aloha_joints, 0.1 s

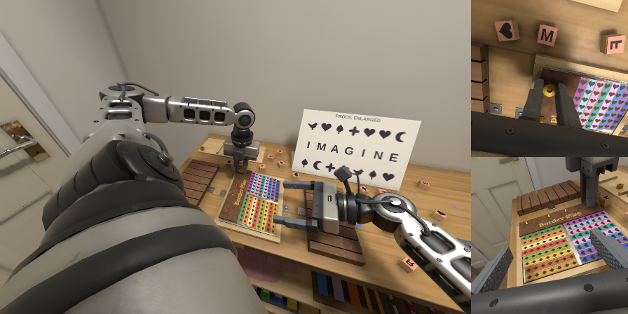R joints 64 1 -82 71 -51 56 -77, 334 219 86, -50 79 -34, 84 54 0, 110. L joints 32 90 -42 115 86 -81 65, 333 415 44, -1 0 -100, 63 -77 0, 18. Torso joints 408. Base. Head 57 38. Camera 87 72 434, 43 66 -62, 84 -54 0
[0.567, 1.573, -0.738, 2.010, 1.505, -1.422, 1.129, 0.17, 1.116, 0.017, -1.425, 1.247, -0.887, 0.970, -1.348, 1.00, 0.408, 0.000, 0.000, 0.000, 0.995, 0.663]

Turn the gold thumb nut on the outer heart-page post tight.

[0.559, 1.574, -0.730, 2.012, 1.500, -1.416, 0.652, 0.11, 1.117, 0.017, -1.425, 1.247, -0.887, 0.970, -1.348, 1.00, 0.408, 0.000, 0.000, 0.000, 0.994, 0.663]
